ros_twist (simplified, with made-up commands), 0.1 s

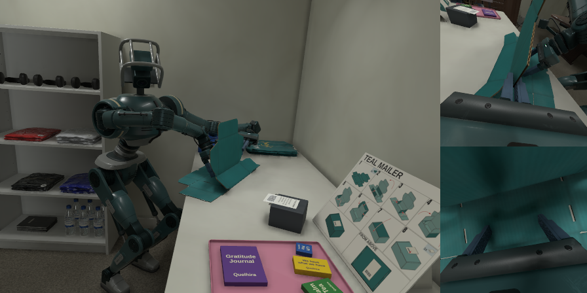R 468 69 18, 52 1 -85, 2 -100 0, 99. L 515 235 112, 7 -91 -41, -100 -8 1, 5. Base. Camera 1107 -1132 502, -45 86 -25, 87 48 7

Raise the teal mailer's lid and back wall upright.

right_twist: {linear: {x: 0.000, y: 0.000, z: 0.000}, angular: {x: 0.00, y: 0.00, z: 0.00}}
right_gripper: {position: 0.100}
left_twist: {linear: {x: 0.000, y: 0.000, z: 0.000}, angular: {x: 0.00, y: 0.00, z: 0.00}}
left_gripper: {position: 0.000}
cmd_vel: {linear: {x: 0.000, y: 0.000}, angular: {z: 0.00}}
